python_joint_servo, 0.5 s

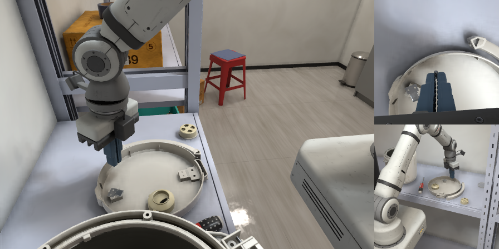R joints -81 41 91 -4 43 31, 162 604 58, 6 8 -100, 80 -60 0, 2. Torso joints 554. Camera -240 512 408, 82 -12 -57, -14 -99 1
arm.servo_j([-1.420, 0.723, 1.581, -0.067, 0.752, 0.541])
arm.gripper.move(0.002)
torso.move(0.554)

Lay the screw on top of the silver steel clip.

arm.servo_j([-1.517, 0.706, 1.669, -0.065, 0.681, 0.518])
arm.gripper.move(0.005)
